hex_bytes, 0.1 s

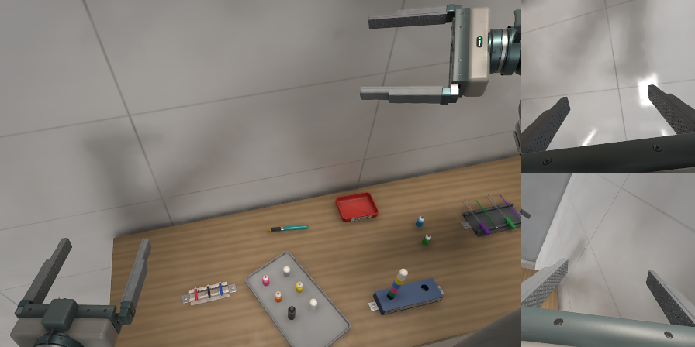R 172 336 548, -94 19 30, 20 -41 89, 128. L -287 540 316, 2 15 99, -100 -2 2, 128. Base. Camera 928, -3 75 66, 100 4 0

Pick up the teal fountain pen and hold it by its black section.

800800800800800800000800800800800800800000800800800
